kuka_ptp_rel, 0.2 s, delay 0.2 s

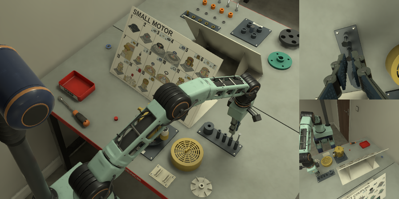R joints 9 55 -8 61 7 65 70, 660 -142 136, 1 0 -100, -100 -7 -1, 11. Torso joints 428. Base. Camera -240 -492 1458, 46 42 -78, 69 -73 1

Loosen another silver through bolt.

PTP_REL {A1 -0.02, A2 -0.31, A3 -0.03, A4 -0.12, A5 -0.02, A6 0.42, A7 0.03}
GRIP(19.9)
